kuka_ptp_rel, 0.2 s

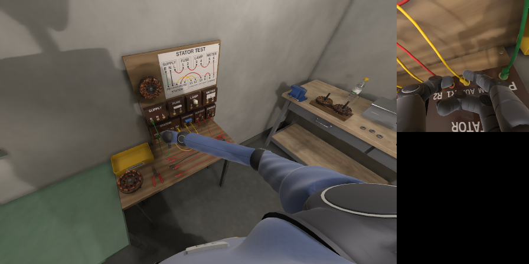R joints 38 27 -60 93 -8 -68 -7, 928 -75 122, 73 -6 -68, 19 97 13, 1, tips 0 -32 170, 15 9 177, -15 -25 120. Torso joints 933. Base. Head -20 45. Camera 134 -32 931, 66 -23 -72, -34 -94 0

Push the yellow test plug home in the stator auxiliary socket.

GRIP(0.0)
SET_index({index_x 0.0, index_y -2.3, index_z -1.1})
